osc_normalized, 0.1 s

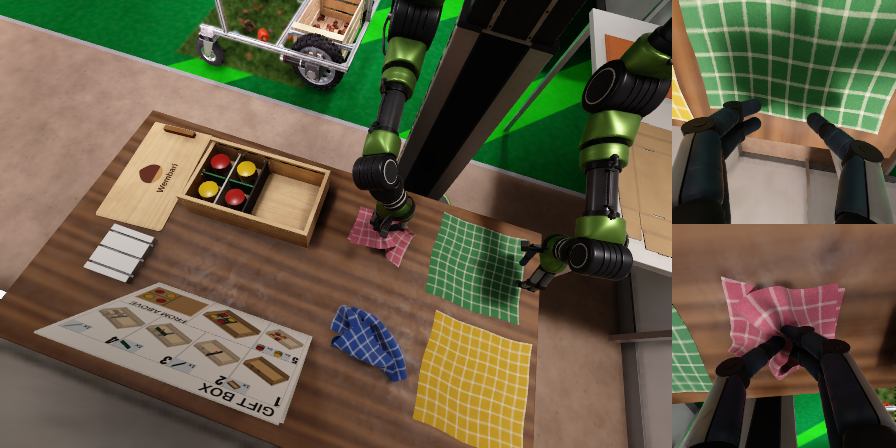R 398 -118 66, 0 0 -100, 0 -100 0, 0, tips 0 -7 146, 12 5 147, -12 6 148. L 379 276 51, 14 0 -99, -99 0 -14, 50, tips 0 35 146, 12 -33 146, -12 -33 147. Base. Camera 777 -179 813, -41 -8 -91, -34 94 7

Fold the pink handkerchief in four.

[0.002, 0.000, 0.047, 0.000, 0.000, 0.000, 1.00, 0.000, 0.000, 0.000, 0.000, 0.000, 0.000, 0.000, 0.000, 0.000, 0.000, 0.000, 0.000, 0.000, 0.000, 0.000, 0.20, 0.000, 0.000, 0.000, 0.000, 0.000, 0.000, 0.000, 0.000, 0.000, 0.000, 0.000, 0.000]
